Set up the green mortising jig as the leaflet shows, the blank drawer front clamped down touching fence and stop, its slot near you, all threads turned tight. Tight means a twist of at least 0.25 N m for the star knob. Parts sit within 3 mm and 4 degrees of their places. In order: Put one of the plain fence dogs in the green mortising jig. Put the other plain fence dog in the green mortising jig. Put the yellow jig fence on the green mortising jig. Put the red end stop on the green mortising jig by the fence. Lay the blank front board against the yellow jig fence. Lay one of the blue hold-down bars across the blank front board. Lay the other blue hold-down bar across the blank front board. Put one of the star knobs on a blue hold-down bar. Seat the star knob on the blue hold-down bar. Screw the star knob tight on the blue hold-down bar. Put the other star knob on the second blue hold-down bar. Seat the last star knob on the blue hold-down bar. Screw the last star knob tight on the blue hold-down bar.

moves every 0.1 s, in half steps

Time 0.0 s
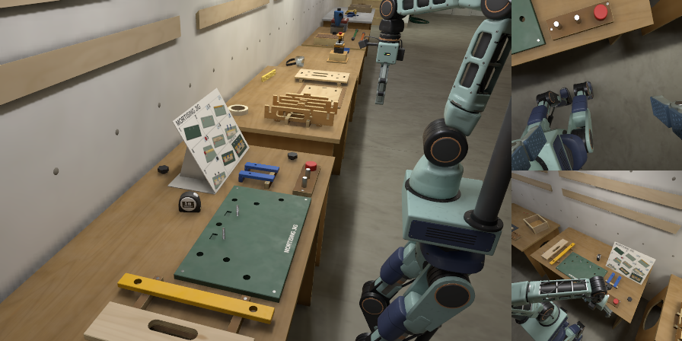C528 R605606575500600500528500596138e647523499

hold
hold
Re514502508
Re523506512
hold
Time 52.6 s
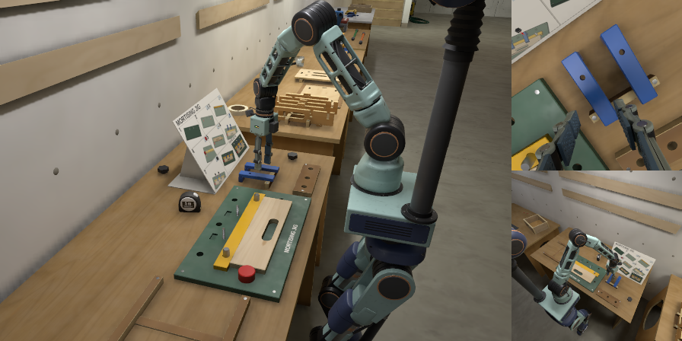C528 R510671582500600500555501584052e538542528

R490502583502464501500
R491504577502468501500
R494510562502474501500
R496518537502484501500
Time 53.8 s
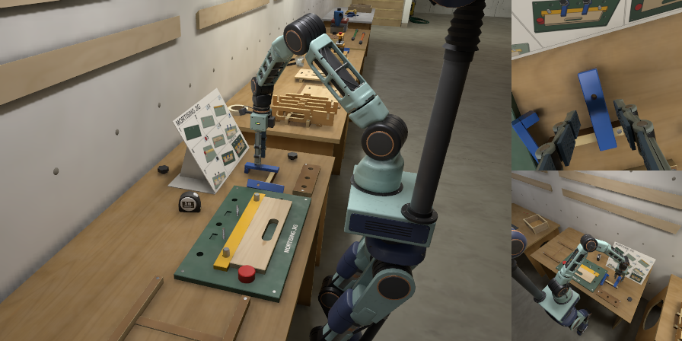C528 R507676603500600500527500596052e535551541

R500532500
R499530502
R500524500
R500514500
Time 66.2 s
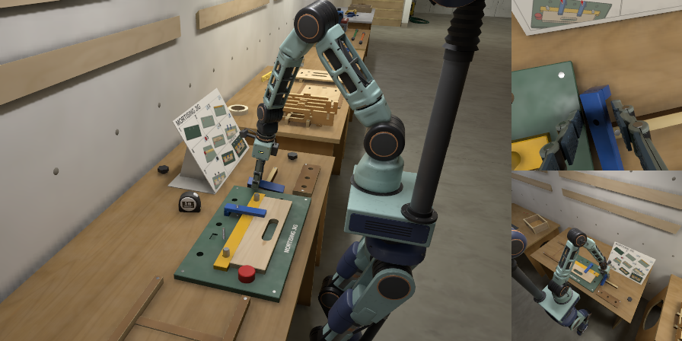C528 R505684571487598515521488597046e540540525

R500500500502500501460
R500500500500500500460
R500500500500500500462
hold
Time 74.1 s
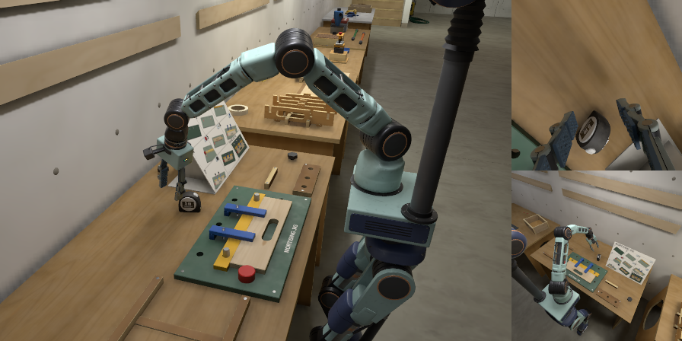C528 R436665522481595525422470555060e524553491

R462506525526472493500
R460504524524472493500
R460504524525472491500
R462504525525474491500
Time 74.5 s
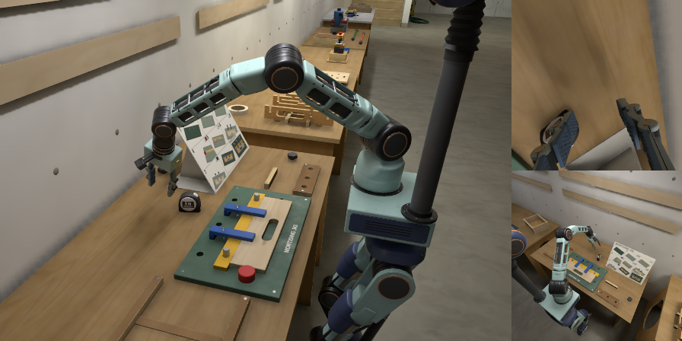C528 R427666527481590539411468531060e518562488

R461504522526474489500
R461504522526474489500
R462506525527474487500
R463506530525474486500
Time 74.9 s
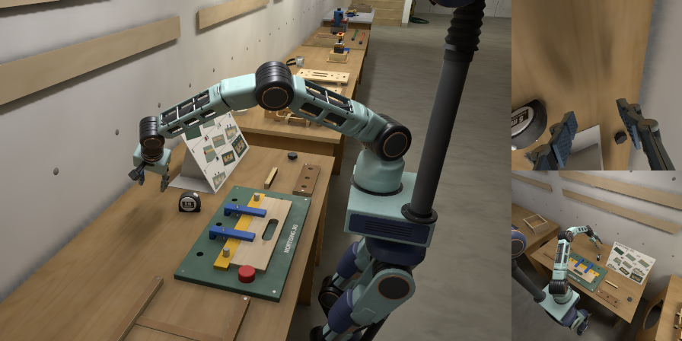C528 R420667532480584551405472510060e512572486

R464510542526474485500
R467514557526476485500
R475522577524480485500
R479528595521480486500
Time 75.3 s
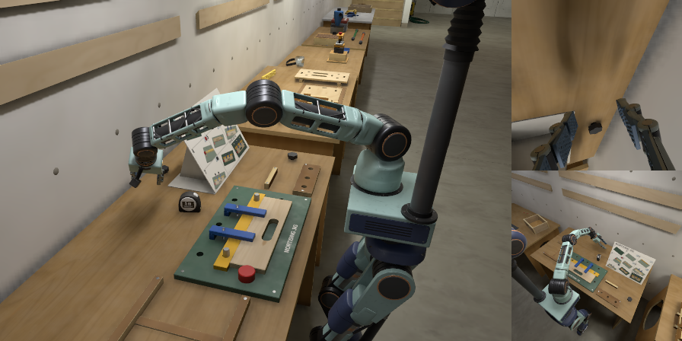C528 R412671547480575563402486486060e507584489

R489532603517484489500
R497532605514488491500e485540537
R503532606511490492500
R505532605508492493500
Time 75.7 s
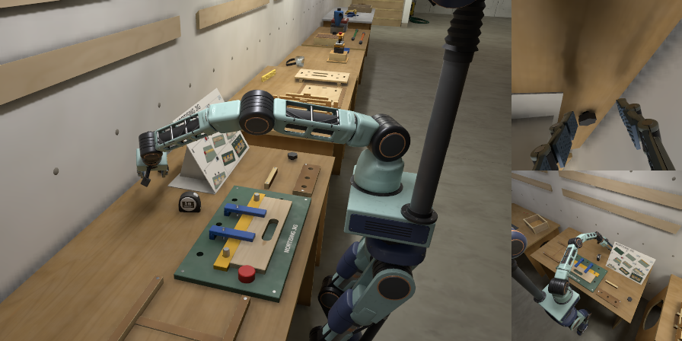C528 R411678570480570569403495476060e503593499

R506532603507494495500
R505530593506494497500
R504522565505496498500
R503512542505496498500
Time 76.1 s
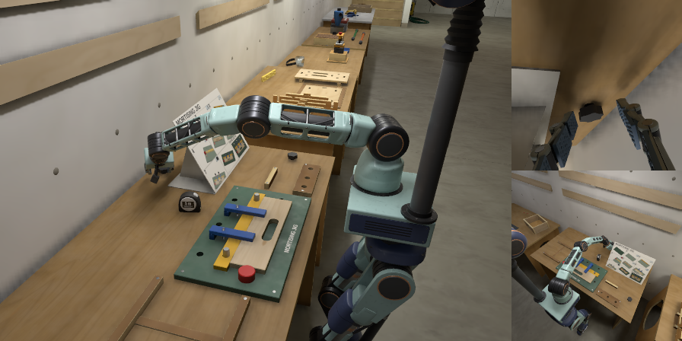C528 R412684588480567571404499473060e502601510

R501504519
R499502506
hold
hold
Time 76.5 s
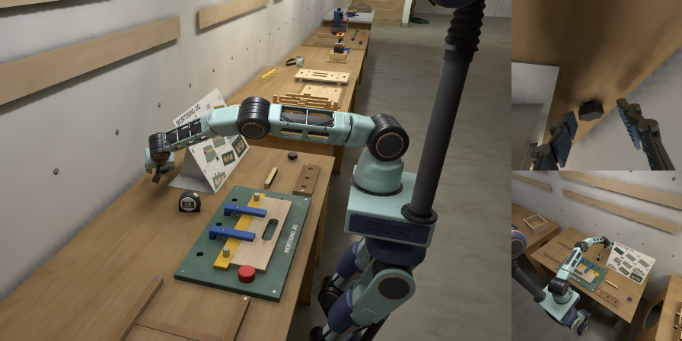C528 R412684589479567572404500472060e502602511

R507502513
R510506528500502500500
R508512536
R500518534
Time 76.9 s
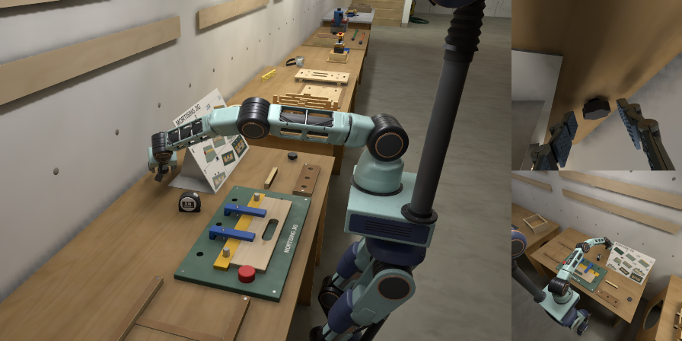C528 R413686595480567572404500473060e502603514

R496516529
R495516522
R495510513
R497506505
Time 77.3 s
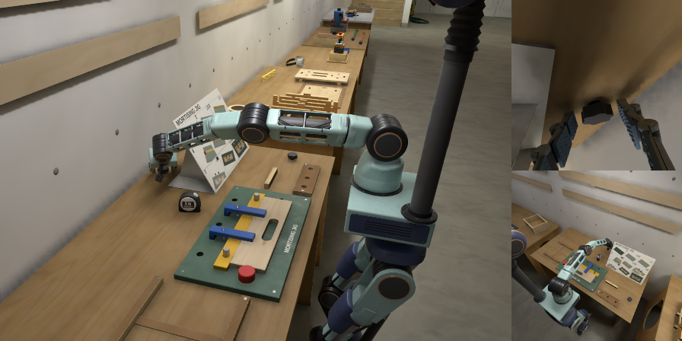C528 R413689599480567572404500473060e502609519

hold
hold
R499502502500500500460
R499500502500500500460
R502500501500500500460
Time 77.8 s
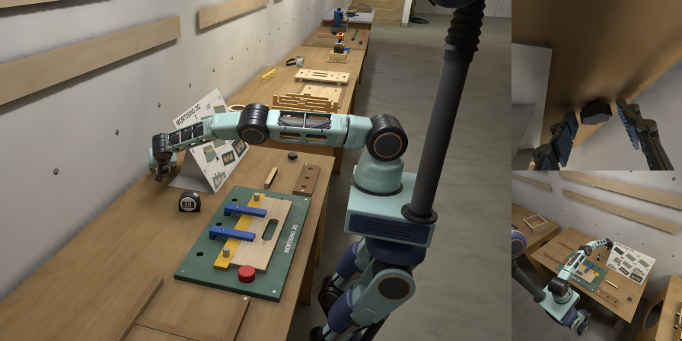C528 R412689600480567572404500473054e502610519

R500500500500500500460
R500500500500500500460
R500500500500500500490
R500500500500500500490
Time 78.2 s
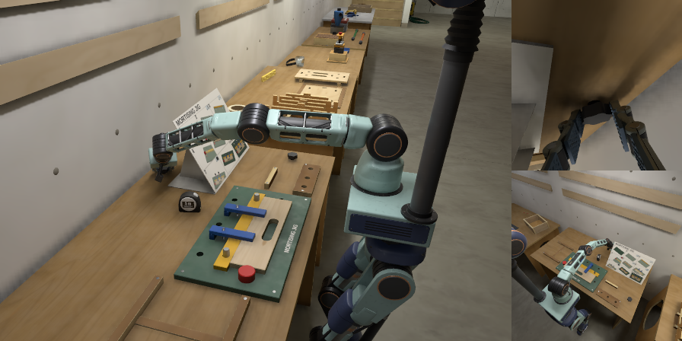C528 R412689600480567572404500473040e502609519

R500500500500500500490
hold
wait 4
R500494500
R499486497
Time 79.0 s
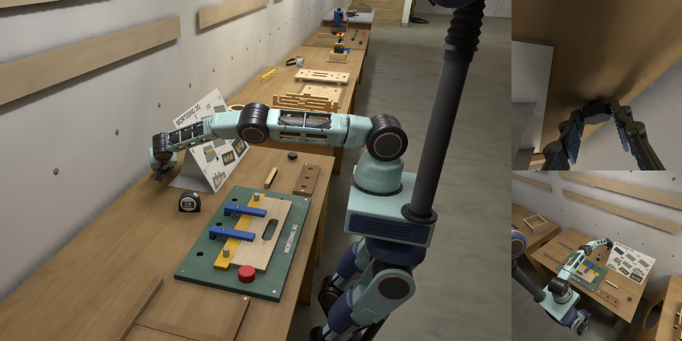C528 R412689600480567572404500473040e502609519

R496474482
R491462461
R488458433
R486456411
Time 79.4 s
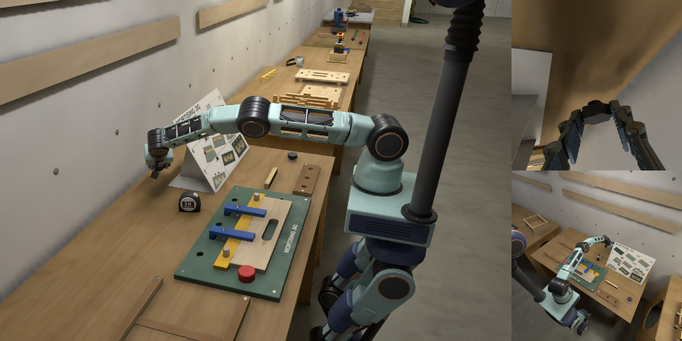C528 R411681589480567572404500473040e502602513

R486458402
R488460403
R493460401
R502460402
